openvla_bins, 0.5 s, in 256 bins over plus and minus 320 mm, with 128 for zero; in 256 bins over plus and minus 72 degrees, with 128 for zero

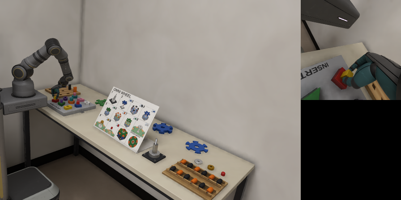R -732 -23 1986, -13 93 34, -92 -24 31, 6, tips 13 26 104, 13 51 105, 6 38 53. Base. Camera 1597, 13 -93 -33

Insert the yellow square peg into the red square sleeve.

128 127 128 128 128 128 32 127 121 130 127 135 130 128 128 128 128 128 128
